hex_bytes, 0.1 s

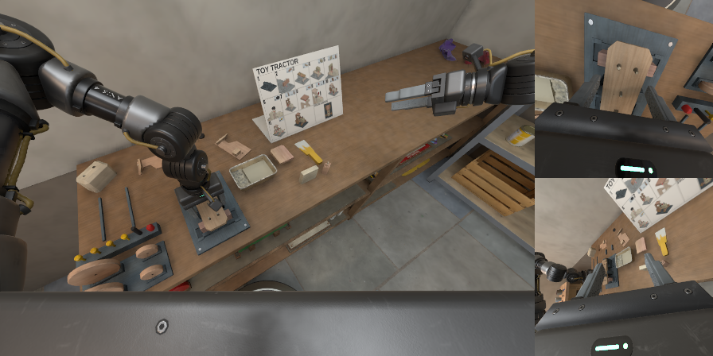R 316 290 435, -75 51 43, 66 61 44, 70. L -179 542 271, -1 100 0, -86 -1 -50, 79. Base. Head 0 55. Camera 1412, 0 82 57, 100 0 0

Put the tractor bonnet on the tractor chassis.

8008008008008008005D979D85D7A680080175A46F800800800800800
